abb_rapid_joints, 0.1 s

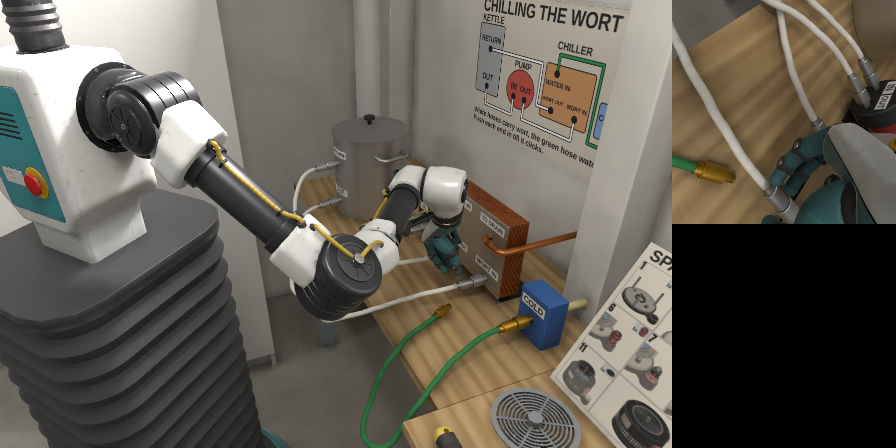R joints 0 51 99 52 -72 -53, 409 -496 116, 4 -46 -89, 60 72 -35, 25, tips 16 28 123, 24 68 125, 6 68 125, -10 40 65, -21 39 59. Torso joints 405. Base. Camera -411 -723 726, 73 45 -51, 50 -87 -5
MoveAbsJ [-0.2,50.7,98.7,51.9,-71.5,-53.1], vmax, fine, tool0;
g_MoveTo 24.7;
Set_thumb [15.6,28.2,123.4];
Set_index [23.6,67.7,124.7];
Set_middle [6.2,68.0,124.6];
Set_ring [-10.0,40.1,65.5];
Set_little [-21.2,39.0,59.3];
Set_torso [405.0];
Set_base [0.0,0.0,0.0];

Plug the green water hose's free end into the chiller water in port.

MoveAbsJ [-4.8,57.2,97.5,64.3,-63.2,-58.5], vmax, fine, tool0;
g_MoveTo 24.2;
Set_thumb [14.6,25.2,124.3];
Set_index [23.6,69.7,125.7];
Set_middle [6.2,69.0,125.6];
Set_ring [-10.0,40.1,66.5];
Set_little [-21.2,39.0,60.3];
Set_base [-0.2,0.1,0.0];
